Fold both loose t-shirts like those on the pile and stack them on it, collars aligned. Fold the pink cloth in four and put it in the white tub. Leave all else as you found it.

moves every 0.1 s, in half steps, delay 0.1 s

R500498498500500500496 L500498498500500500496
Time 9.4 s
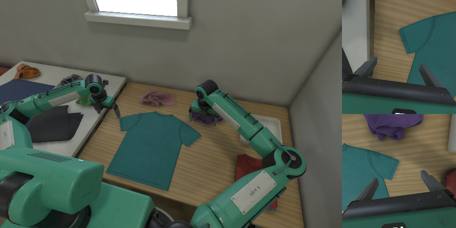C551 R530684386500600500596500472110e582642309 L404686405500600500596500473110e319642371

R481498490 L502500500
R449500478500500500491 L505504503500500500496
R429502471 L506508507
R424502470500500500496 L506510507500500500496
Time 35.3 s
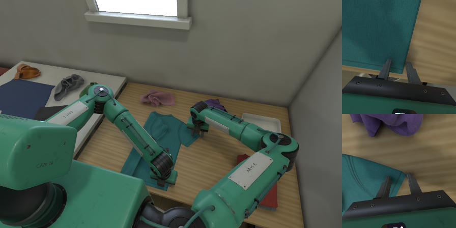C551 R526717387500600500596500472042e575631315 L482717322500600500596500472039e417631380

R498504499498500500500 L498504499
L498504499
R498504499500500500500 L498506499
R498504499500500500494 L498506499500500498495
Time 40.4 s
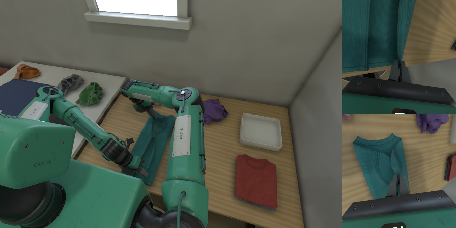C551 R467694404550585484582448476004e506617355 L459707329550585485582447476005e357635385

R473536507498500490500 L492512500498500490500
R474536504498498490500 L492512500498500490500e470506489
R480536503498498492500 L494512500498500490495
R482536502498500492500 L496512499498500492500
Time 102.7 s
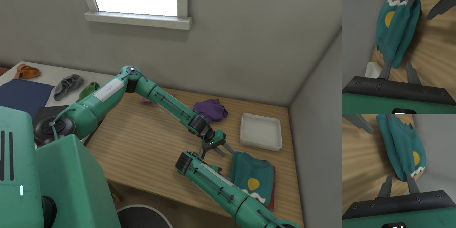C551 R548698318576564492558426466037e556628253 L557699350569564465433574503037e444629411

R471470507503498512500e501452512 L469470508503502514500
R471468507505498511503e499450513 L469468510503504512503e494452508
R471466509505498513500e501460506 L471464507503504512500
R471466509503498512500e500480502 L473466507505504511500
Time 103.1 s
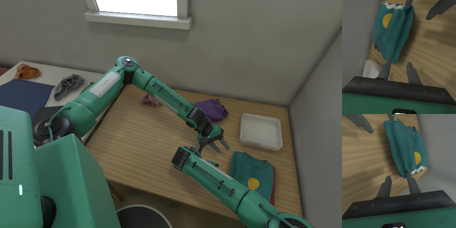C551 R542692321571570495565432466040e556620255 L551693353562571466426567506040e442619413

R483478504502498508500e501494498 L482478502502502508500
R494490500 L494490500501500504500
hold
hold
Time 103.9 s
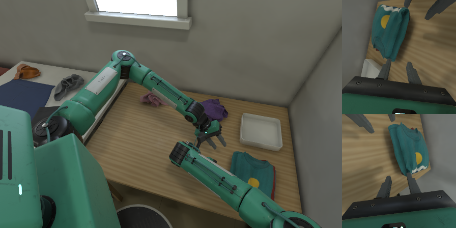C551 R538688322566575498570437467040e557617255 L547688354557575467422562507040e440614414

R548492471487474514500 L501490473493476512500
R545492472487474516500 L501492473493478512500
R544492477485474516500 L500494475491478513500
R544494479485474514504 L500494475491476513504
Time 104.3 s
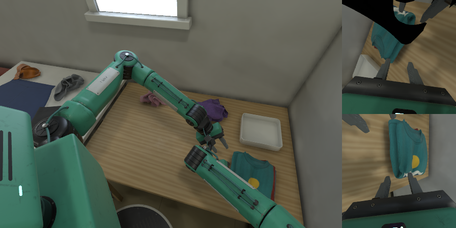C551 R548686317558582501581443488045e562612243 L548686349555578472417555490045e443613413

R542494477485474514500 L502496475493476512500
R540496478485474516500e511478454 L502496475493476512500
R538496480485474516500 L503494472491478513500
R536496481487474514504 L503496472491478513504
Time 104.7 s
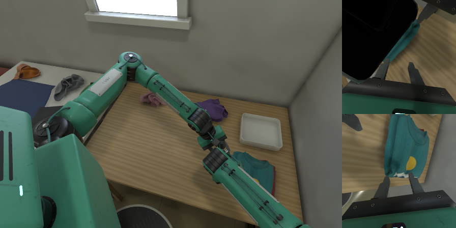C551 R558686312548588502587453511049e565607232 L548686344553582476416546472049e448614411

R532496481487474514500 L504498474493478512500
R531496482485474514500 L504498474493476512500e533500483
R527498485485474514500 L504496474493476512500e533496483
R528498487487474514500 L503498472493476512500
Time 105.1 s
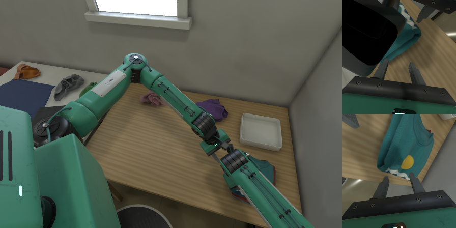C551 R565685309537593501588464532053e567604224 L550685339549585479418536455053e454614408

R524500488491472513500 L505500472492478510500
R524498488495472512503 L506498474492478508503
R522500488497472511500 L505500472492478508500
R522502488497472511500 L507500471493476506500
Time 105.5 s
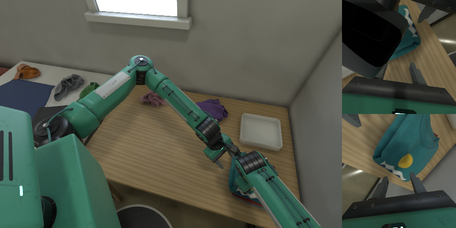C551 R571686306528596502582475552056e567604218 L551686333545587482425526439056e460615405

R520502491497472511500 L509502471493476506500
R520502491497472513500 L510504473494478508500
R518504491497472513500 L509504471494478508500
R518506491497472511500 L509504471493476506500
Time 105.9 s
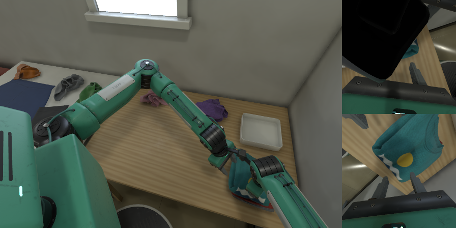C551 R575686304518598504571484569056e568605213 L553687327543589485436519426056e466617401

R516506492497472511500e501506496 L509506471491476506500e531508476
R515506492497472511500 L511506470492478508500
R515506492497472511500 L511506470494478508500
R513508493497472511500 L511508470494476508500
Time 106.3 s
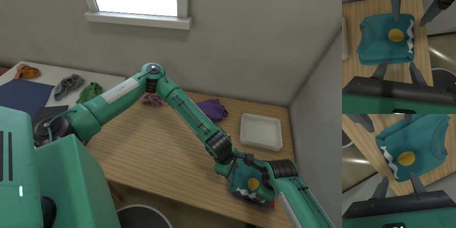C551 R579688302509600505556491583056e568607211 L556688321540591487449511415056e473618396

R511508495497472511500 L513508470493476506500
R509508496497472511500 L513508470493478506500
R507510496497472511500 L513510470491478506500
R506510499499474511500 L514510472491478506500
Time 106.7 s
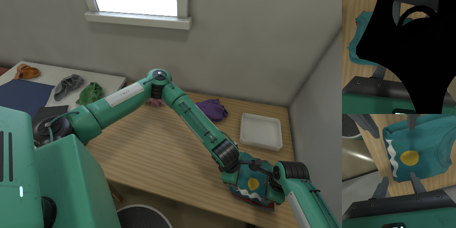C551 R582691301499600503538498593056e568610211 L559690314537592489464504407056e479621390

R502504500500484506500 L508504482497486505500
L500500494
L498498499500500500500
L496498501
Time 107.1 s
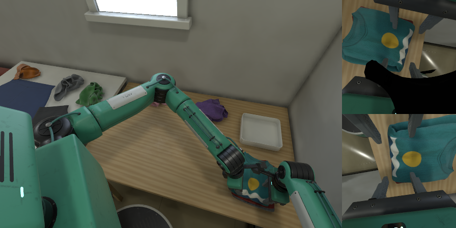C551 R583692301495600502528500596056e568612212 L561692311535593490472501404056e482623386

hold
hold
L498498500
L497498503
R496498501
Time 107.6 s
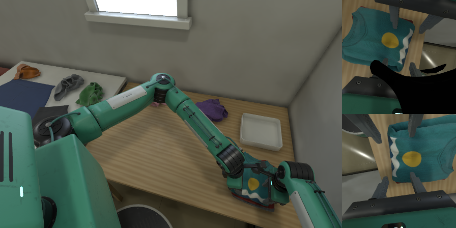C551 R583692301495600502529500596056e568612212 L561692311535593490472501404056e482624386

L498498500
hold
hold
R497508497 L495510497
R495518495e500504508 L495520495
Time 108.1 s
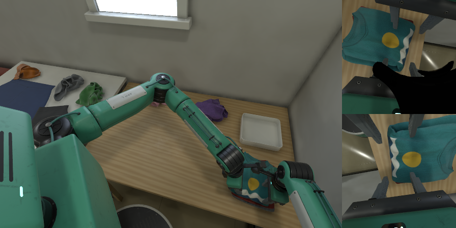C551 R583692301495600502529500596056e568612212 L561692311535593490472501404056e482624386

R494524493e500506506 L495524495
R497520495e501512504 L495522495
R497522495 L495520497e501514498
R497518497 L495520497e501510498
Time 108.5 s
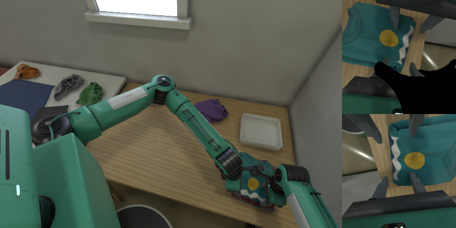C551 R582697300495600502529500596056e568613212 L560697310536593490472501404056e482626385

R498514499 L500514500e501508496
R496518499 L496518499e501512496
R498516500 L498514500
R498516500 L498516500
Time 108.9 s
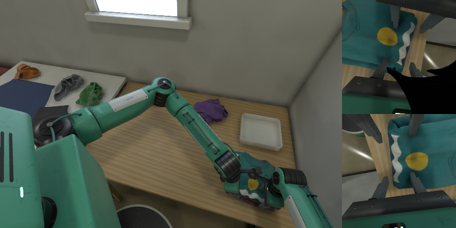C551 R582701300495600502529500596056e568615212 L560701310535593490472500404056e482628385

R498514499 L498514500
R498514499 L498512500
R498514499 L498512500
R498512500 L498512499
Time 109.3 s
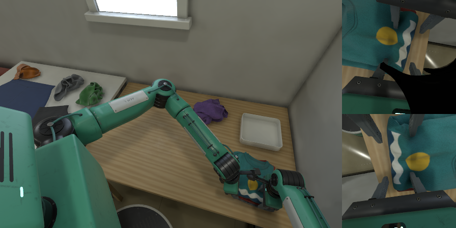C551 R582704300495600502529499596056e568617213 L560704310536593490472501404056e482630384

R498510499
hold
hold
hold
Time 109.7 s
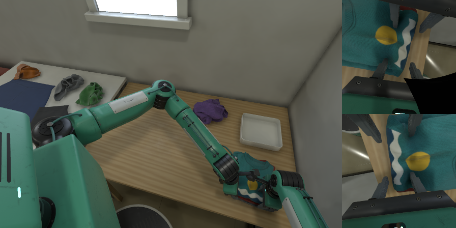C551 R582705300496600503529498596055e568618212 L560705310536593490472501404056e482631384

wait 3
R496508501496498501491 L499502502498500500491
R497508503496498501483 L500502506498500500483
R497508505 L500502506
R499506502498500500490 L499502504500500500490
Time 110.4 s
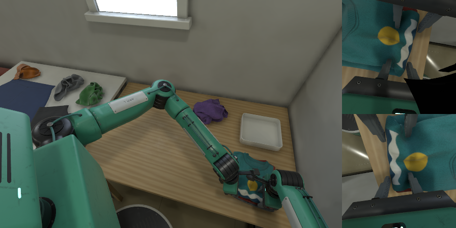C551 R582705300496600503528499596039e568618213 L560705311536593490472501404039e482631384

R499506502 L501502506
R499506502498500500492 L501502504498500500492
R499506504 L500502506
R499506504496500501490 L500502506500500500490
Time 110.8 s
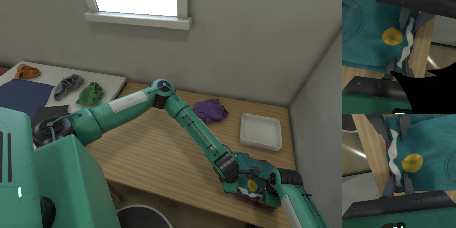C551 R582705302496600503528498596022e567618214 L560705312536593490472501404023e482631385

R499506504 L501504506
R499506504498500500494 L501504506500500500493
R499506504500500500494 L500502506500500500493
R499506504 L500502506
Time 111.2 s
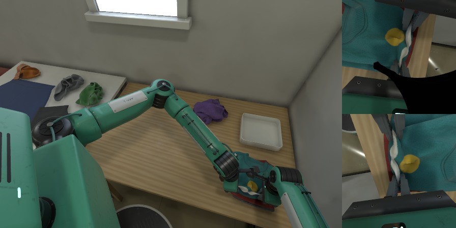C551 R583705303495600502528500596008e567618216 L560705313536593490472501404008e481631385

hold
hold
R499506502
hold
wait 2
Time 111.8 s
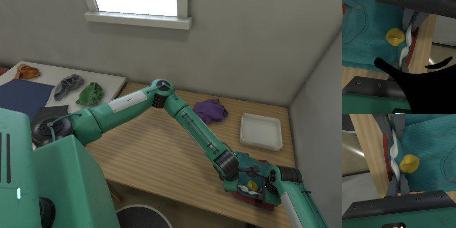C551 R583705303495600502528500596008e567619217 L561705313536593490472501404007e481631386

hold
R501494510500502502500 L501490510500502502500
R502480518500506502500 L502476516500506502500
R503470522500508502500 L505468519500508502500
R503464520500508502500 L502466518500508502500
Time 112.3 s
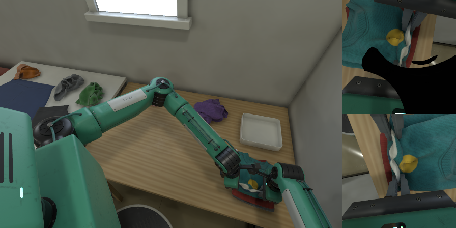C551 R584703305494600502531500595008e567618218 L561702316535593489469500405007e480629387

R502462516502506501500 L502462518500506502500e500474506
R502462518502506501500 L502462518500506502500
R505462519500508500500 L502462518500508502500
R505464519500508500500 L503464520500508502500
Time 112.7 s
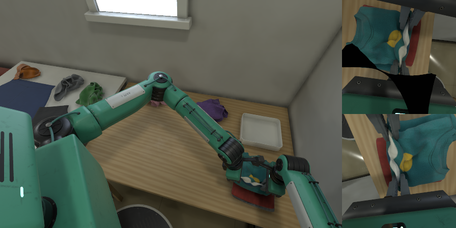C551 R585695309493600503536500593008e567616220 L562695320533594488464500407007e479624389

R503462522500508502500e497486521 L503464522500506502500
R503460522500506502500e498482523 L503460522500506502500
R503460522500504502500 L503458522500506502500
R502460524500504502500 L504458526500504502500
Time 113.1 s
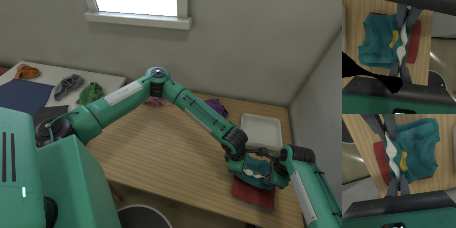C551 R586687314492600504541500591008e567612224 L564687324531594486459500409007e478620391

R503456528502504501500 L505458530500504502500e494476508
R504454532502504501500 L504456534e494472508
R502454532500504502500 L503454536500502502500e492478508
R502452532 L503452536500504502500
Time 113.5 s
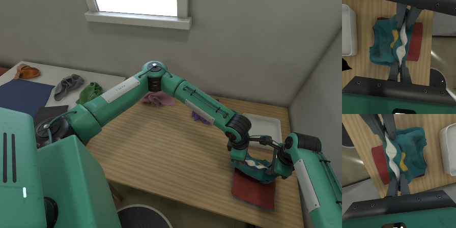C551 R588678320490599505543500590008e566609229 L565678331529595486457500410007e476615394

R500452533502502501500 L503452536
R499456529502504501500 L500456533502504500500
R499454527500504502500 L499454529502504501500
R495456522500504502500 L498456523
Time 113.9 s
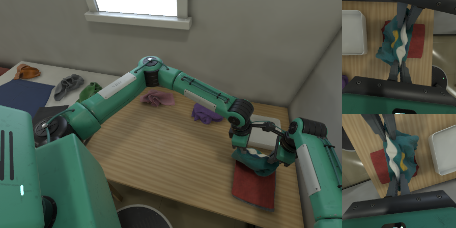C551 R588669327489599506545500589008e564605235 L566668339528595486455500411007e473610396

R492458517 L496458517500502502500
R492458510502504501500 L493460512500504502500
R486462503501508504500e494482510 L489462507500510502500e499482502
R483464498499514504500 L486462501501514504500e496480501
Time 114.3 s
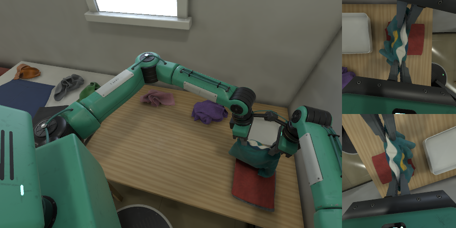C551 R587660331488599507548500588008e563602239 L565660343526595485452499412007e471607398

R478462493499516504500 L482462501499516504500
R472462488499516504500 L479462499499516504500
R467464486499518504500 L477464500499516504500
R465468484500518506500 L475470498500516506500
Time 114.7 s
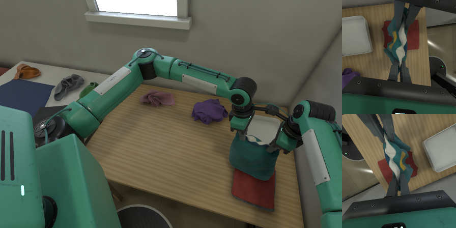C551 R582652330485599508558502582007e563597236 L561652343521596482442498418007e469603398

R463476483500516506500 L471478499500518506500
R460482481499516504500 L470482497499518504500
R458488480497516505500 L468488496497516505500
R455492478498518507500e503490479 L466492494498516507500
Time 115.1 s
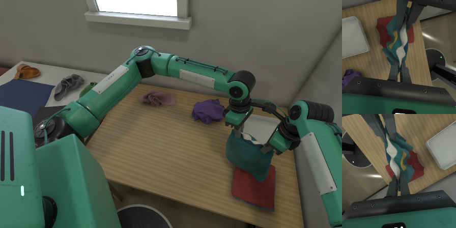C551 R574648326483598509568505574007e564594230 L556647343515597479433495426007e467601400

R450496475498518507500 L462496489498518507500
R448494472498518507500 L459496484498518507500e495498503
R445494469498518507500 L455496476498518507500
R439496464498518507500 L450494473498518507500
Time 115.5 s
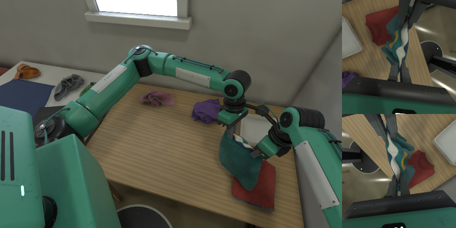C551 R563647321479597510577509564007e565592224 L548647341508597476424490436007e465601402

R434496461498516507500 L445496471498518507500
R432496459496516507500e501492465 L445496469498518507500
R427498457496518507500e501490463 L440498466498518507500
R430498460498518507500e500492467 L442498467498518507500
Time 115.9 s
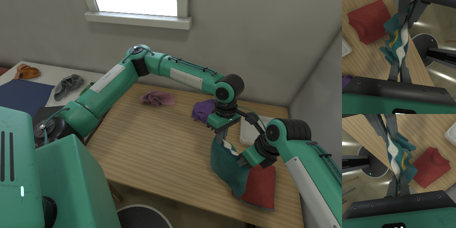C551 R549647313476597511584514553007e566591215 L536646334500596474417485447007e462602403

R456498474 L464498480
R485498489 L488500493
hold
hold
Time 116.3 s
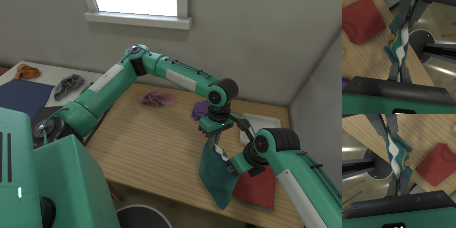C551 R542646309475596512586517548007e565589210 L530646331496596473414483452007e461602404

hold
hold
L497496497
R498498499 L497496497
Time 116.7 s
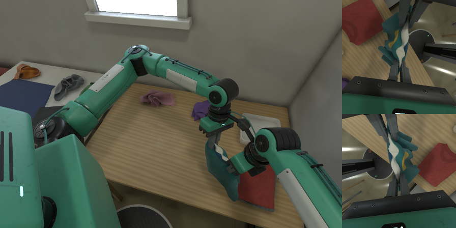C551 R542646309475596512586517548007e565590210 L530646331496596473414483452007e461602404

hold
hold
hold
hold
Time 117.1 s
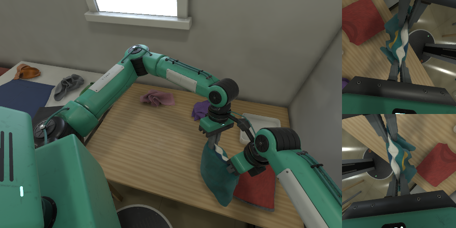C551 R542646309475596512586517548007e565590210 L530646331496596473414483452007e461602404

hold
hold
hold
hold
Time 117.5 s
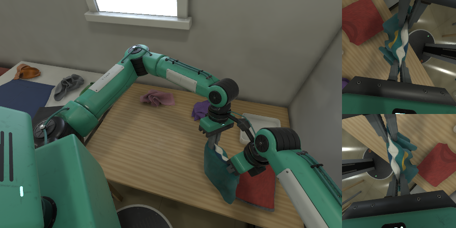C551 R542646309475596512586517548007e565590210 L530646331496596473414483452007e461602404

hold
hold
hold
hold
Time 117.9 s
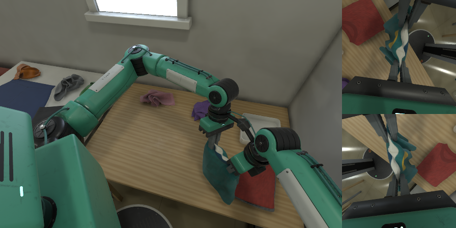C551 R542646309475596512586517548007e565590210 L530646331496596473414483452007e461602404

hold
hold
hold
hold
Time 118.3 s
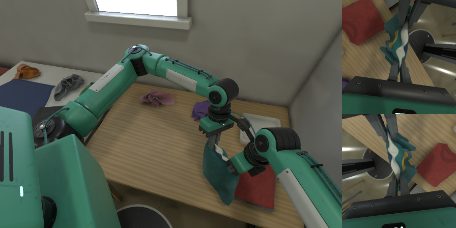C551 R542646309475596512586517548007e565590210 L530646331496596473414483452007e461602404

hold
hold
hold
hold
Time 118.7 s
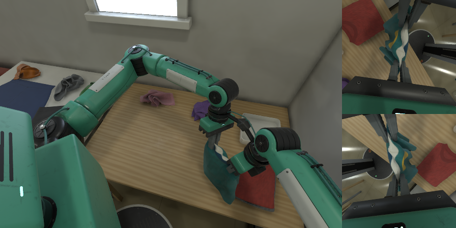C551 R542646309475596512586517548007e565590210 L530646331496596473414483452007e461602404

hold
hold
hold
hold
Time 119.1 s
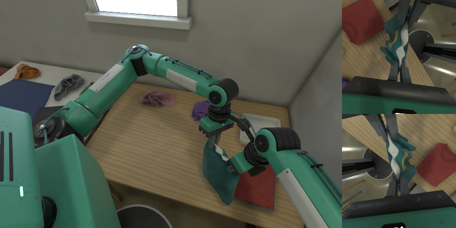C551 R542646309475596512586517548007e565590210 L530646331496596473414483452007e461602404

hold
hold
hold
hold
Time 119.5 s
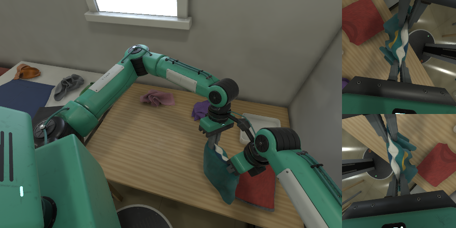C551 R542646309475596512586517548007e565590210 L530646331496596473414483452007e461602404

B500500503
B500500512
R498498499 B500500524
B500500535
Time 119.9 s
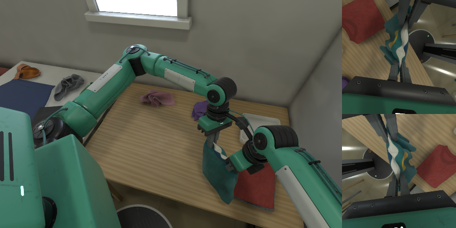C551 R541646311474596511585517550007e566590212 L528646333496596473415483450007e459602404

B500500546
B500500555
B500500562
B500500569
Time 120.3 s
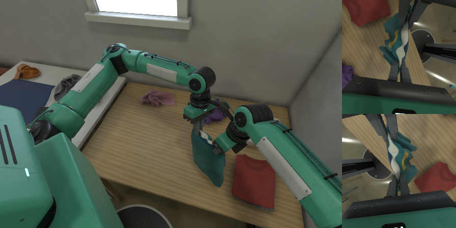C551 R531646328473596507577517562007e571590231 L516646348500596472423483438007e439602408

B500500574
B500500577
B500500579
B500500579
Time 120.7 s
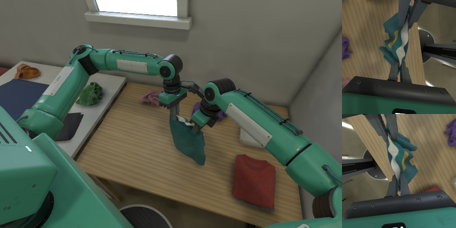C551 R513646350472596501561517577007e573590264 L493646366506596473439483423007e406602408

B500500577
B500500572
B500500567
B500500561
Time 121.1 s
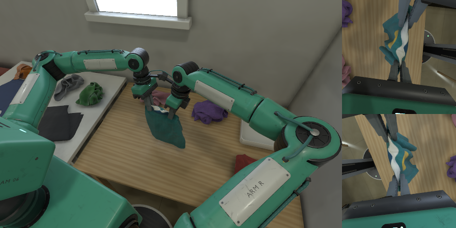C551 R489646368472596495543517589007e567590298 L467646379512596475458483411007e372602400

B500500552
B500500543
B500500532
B500500520
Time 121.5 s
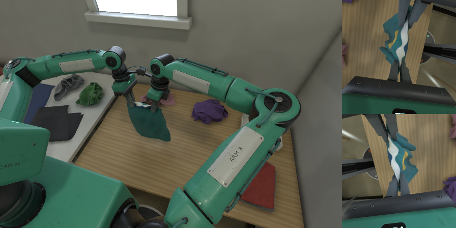C551 R472646377474596491529517594007e558590320 L448646384516596477471483406007e350602390

B500500509
hold
hold
hold
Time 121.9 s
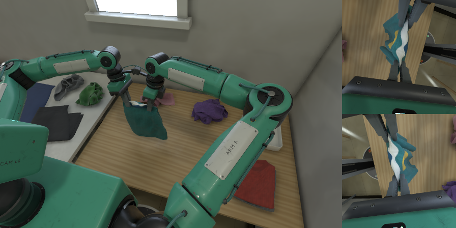C551 R469646378474596490527517595007e556590325 L445646385516596478474483405007e345602387

hold
hold
hold
hold
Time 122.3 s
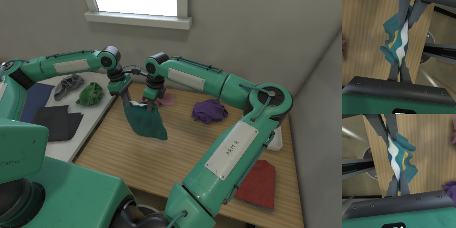C551 R469646378474596490527517595007e556590325 L445646385516596478473483405007e345602388

hold
hold
hold
hold
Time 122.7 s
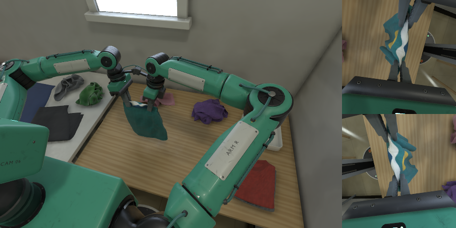C551 R469646378474596490527517595007e556590325 L445646385516596478473483405007e345602388

hold
hold
hold
hold
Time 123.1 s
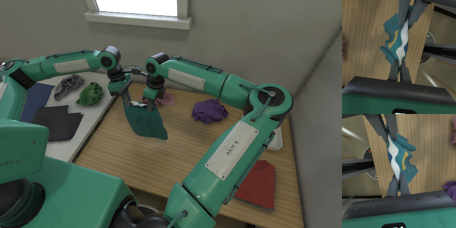C551 R469646378474596490527517595007e556590325 L445646385516596478473483405007e345602388

hold
hold
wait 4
R491498465494500501500 L489498466494500501500
R483498432486500503500 L481498433486500503500
